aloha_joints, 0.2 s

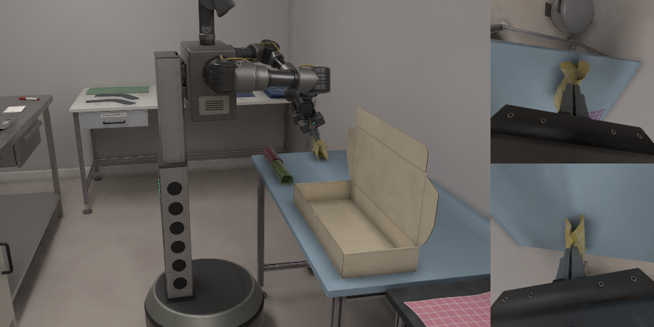R joints 86 -4 -108 83 -54 -26 82, 567 95 111, 42 27 -87, -91 5 -42, 2. L joints 91 30 -115 106 -51 -27 67, 572 179 110, 41 -12 -90, 91 -5 42, 2. Torso joints 789. Base. Camera -221 -1989 776, 20 92 -34, 98 -21 -1
[1.593, 0.523, -2.009, 1.858, -0.898, -0.471, 1.161, 0.02, 1.497, -0.067, -1.881, 1.454, -0.936, -0.453, 1.432, 0.02, 0.789, 0.000, 0.000, 0.000]

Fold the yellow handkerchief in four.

[1.588, 0.527, -2.016, 1.876, -0.894, -0.489, 1.170, 0.03, 1.490, -0.066, -1.883, 1.473, -0.940, -0.472, 1.447, 0.03, 0.791, 0.000, 0.000, 0.000]
